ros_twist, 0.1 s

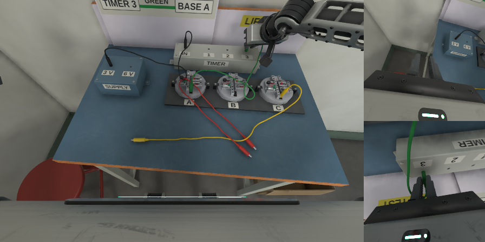R 624 -243 93, 63 5 -78, -9 100 0, 10. L 352 420 199, 75 0 -67, -4 -100 -4, 22. Base. Head 0 60. Camera 106 0 451, 50 0 -87, 0 -100 0

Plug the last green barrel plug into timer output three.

right_twist: {linear: {x: 0.000, y: 0.000, z: 0.000}, angular: {x: 0.00, y: 0.00, z: 0.00}}
right_gripper: {position: 0.022}
left_twist: {linear: {x: 0.000, y: 0.000, z: 0.000}, angular: {x: 0.00, y: 0.00, z: 0.00}}
left_gripper: {position: 0.022}
cmd_vel: {linear: {x: 0.000, y: 0.000}, angular: {z: 0.00}}
head: {pan: 0.00, tilt: 0.00}
